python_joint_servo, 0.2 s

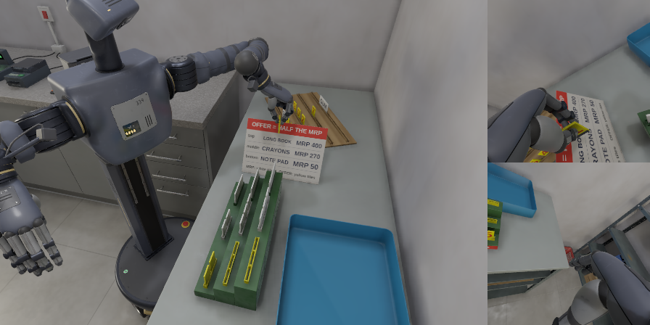R joints 116 94 -80 137 85 -93 52, 369 -359 1155, 0 0 -100, 98 -17 0, 96, tips 15 -12 123, 21 106 124, 4 106 125, -13 107 122, -28 104 102. L joints 92 81 -73 139 65 -106 90, 406 358 1100, 3 2 -100, -76 -65 -4, 0, tips 15 -39 124, 24 -53 125, 7 -54 125, -11 -42 56, -22 -42 51. Torso joints 712. Base. Camera 884 -344 1641, -51 55 -66, 74 67 -1
right.servo_j([2.017, 1.634, -1.404, 2.397, 1.481, -1.617, 0.903])
right.gripper.move(0.096)
right.move_thumb(0.015, -0.012, 0.123)
right.move_index(0.021, 0.106, 0.124)
right.move_middle(0.004, 0.106, 0.125)
right.move_ring(-0.013, 0.107, 0.122)
right.move_little(-0.028, 0.104, 0.102)
left.servo_j([1.602, 1.408, -1.267, 2.424, 1.126, -1.850, 1.577])
left.gripper.move(0.000)
left.move_thumb(0.015, -0.039, 0.124)
left.move_index(0.024, -0.053, 0.125)
left.move_middle(0.007, -0.054, 0.125)
left.move_ring(-0.011, -0.042, 0.056)
left.move_little(-0.022, -0.042, 0.051)
torso.move(0.712)
base.move(0.000, 0.000, 0.000)

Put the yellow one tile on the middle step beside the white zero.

right.servo_j([2.016, 1.637, -1.406, 2.398, 1.480, -1.614, 0.901])
left.servo_j([1.640, 1.195, -1.331, 2.378, 1.113, -1.916, 1.699])
left.move_thumb(0.017, -0.051, 0.120)
left.move_index(0.022, -0.047, 0.123)
left.move_middle(0.006, -0.049, 0.122)
left.move_ring(-0.010, -0.042, 0.056)
left.move_little(-0.021, -0.041, 0.052)
torso.move(0.713)
